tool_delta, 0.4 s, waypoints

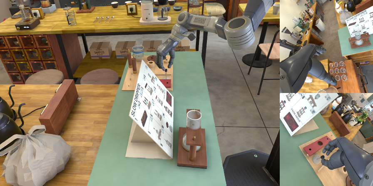R 81 604 1019, 0 100 0, -94 0 -34, 17, tips 15 31 125, 24 63 126, 6 63 125, -10 40 66, -21 39 59. L 383 264 394, 0 100 0, 97 0 24, 96, tips 15 12 123, 21 -106 124, 4 -106 125, -13 -107 122, -28 -104 102. Base. Camera 1613, -5 60 80, 100 8 0

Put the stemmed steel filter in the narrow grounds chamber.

R500500515499499499484t500508500i500491500m500491500r500500499l501500500 L500500500500500500500 B500500500
